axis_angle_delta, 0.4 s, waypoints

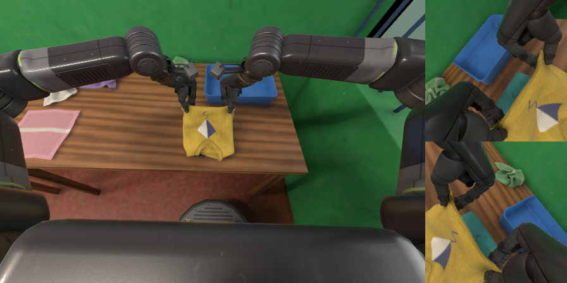R 444 -42 178, -21 0 -98, 88 44 -19, 2, tips 15 29 124, 24 46 124, 7 46 125, -11 43 56, -22 42 51. L 444 91 178, -20 -1 -98, -88 44 18, 2, tips 15 -31 125, 24 -49 125, 6 -48 125, -10 -43 56, -22 -41 51. Base. Camera 81 2 566, 50 1 -87, 2 -100 0

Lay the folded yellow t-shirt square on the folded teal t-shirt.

right position: 5.3 0.0 -7.2; rotation: -0.02 1.00 0.03 13.3; gripper: 0.0; thumb: 0.4 3.7 -1.6; index: -0.6 -1.6 -0.8; middle: -0.3 -1.6 -1.1; ring: 0.0 0.0 0.0; little: 0.1 -0.1 0.1
left position: 5.4 0.0 -7.1; rotation: -0.02 1.00 0.01 13.4; gripper: 0.0; thumb: 0.5 -3.7 -1.6; index: -0.7 1.8 -0.9; middle: -0.2 1.7 -1.1; ring: 0.0 0.0 0.0; little: 0.1 0.1 0.0
